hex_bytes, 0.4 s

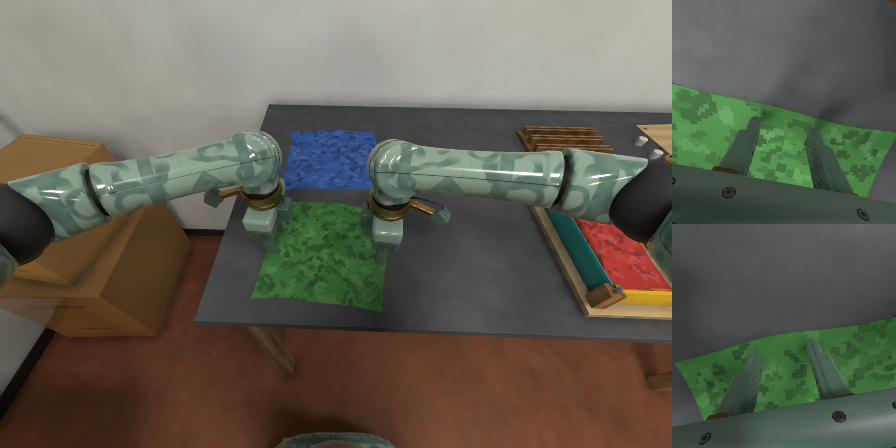R 91 488 324, 1 100 0, -12 0 -99, 46. L -127 490 348, 0 100 0, 12 0 99, 46. Base. Head 0 52. Camera 517, 0 79 62, 100 0 0

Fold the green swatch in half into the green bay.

7FC8048B080080080094780680A8AF800800800959800800800800800
